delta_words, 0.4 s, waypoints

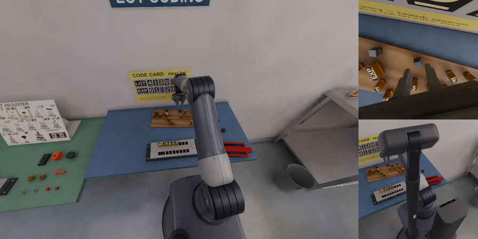R 7 635 659, -1 100 0, 85 1 53, 30. Base. Head -6 50. Camera 713, 0 77 64, 100 0 0

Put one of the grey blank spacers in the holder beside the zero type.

R down 38 cw 1 B500500500
